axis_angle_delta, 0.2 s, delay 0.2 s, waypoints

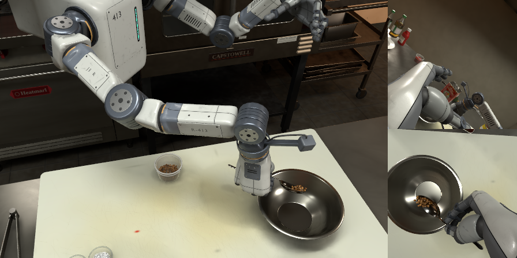R 606 -155 124, 2 72 -70, 19 -69 -70, 0, tips 15 40 124, 23 52 125, 6 52 125, -11 43 56, -22 42 51. L 530 82 392, -10 -99 -13, -99 12 -11, 96, tips 15 12 123, 21 -106 124, 4 -106 125, -13 -107 122, -28 -104 102. Camera 718 -714 785, -35 64 -69, 87 50 1

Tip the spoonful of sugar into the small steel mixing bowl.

right position: 0.5 -1.4 -1.1; rotation: -0.87 -0.02 0.50 32.5; thumb: 0.1 1.8 -0.7; index: -0.1 -0.8 -0.3; middle: 0.0 -0.7 -0.4; ring: 0.1 -0.1 0.1; little: 0.1 -0.1 0.2
left position: 0.0 0.0 0.0
